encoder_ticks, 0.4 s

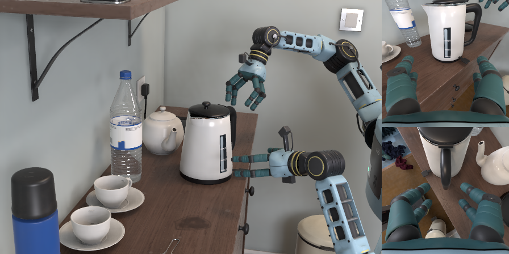R joints -31 147 54 81 -32 71 -114, 519 -106 193, 26 46 -85, 87 -50 0, 55, tips 19 -35 131, 19 36 131, -19 36 131, -19 -36 131. L joints 19 45 11 142 -108 72 -85, 453 168 113, 72 -62 -30, -66 -75 -4, 112, tips 19 66 131, 19 -66 131, -19 -66 131, -19 66 131. Torso joints 420. Camera 421 1395 626, 16 -93 -33, -98 -18 3
1691,3716,2664,2973,1680,2857,747,55,19,-35,131,19,36,131,-19,36,131,-19,-36,131,2263,2561,2175,3667,821,2864,1084,112,19,66,131,19,-66,131,-19,-66,131,-19,66,131,420

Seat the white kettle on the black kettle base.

1597,3720,2721,3008,1598,2790,795,29,19,-23,131,19,23,131,-19,23,131,-19,-23,131,2265,2562,2174,3667,822,2865,1085,112,19,66,131,19,-66,131,-19,-66,131,-19,66,131,420
